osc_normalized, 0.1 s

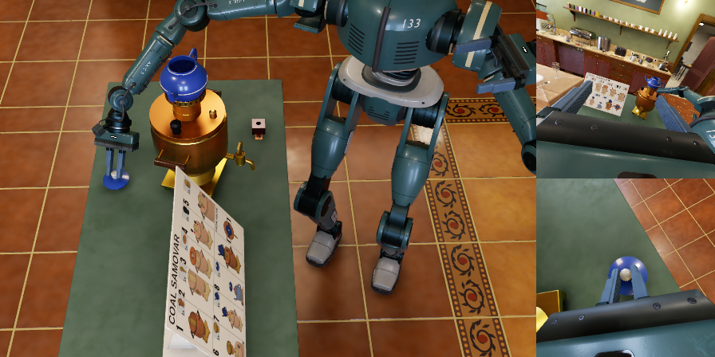R 519 -601 38, 55 9 -83, 17 -99 0, 19. L 325 235 557, 57 -82 -7, -82 -57 3, 110. Base. Camera 1464 292 1462, -59 -26 -76, -41 91 0

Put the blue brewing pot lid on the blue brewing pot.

[-0.001, -0.003, 0.053, 0.000, 0.000, 0.000, 1.00, 0.000, 0.000, 0.000, 0.000, 0.000, 0.000, -1.00, 0.000, 0.000, 0.000]
